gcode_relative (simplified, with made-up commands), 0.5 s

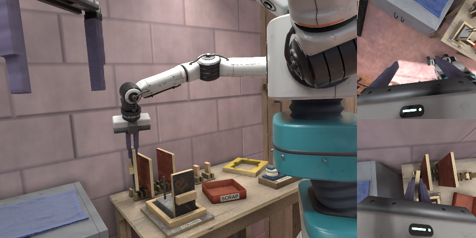R 647 -93 194, 26 -32 -91, -77 -64 0, 11. L 416 405 450, 0 0 -100, 0 -100 0, 128. Base. Camera 127 675 431, 38 -92 -12, -92 -37 -6

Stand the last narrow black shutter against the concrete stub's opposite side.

T1 G91 G1 X-40.0 Y32.6 Z-0.6 A2.3 B1.4 C-19.9 S0.1
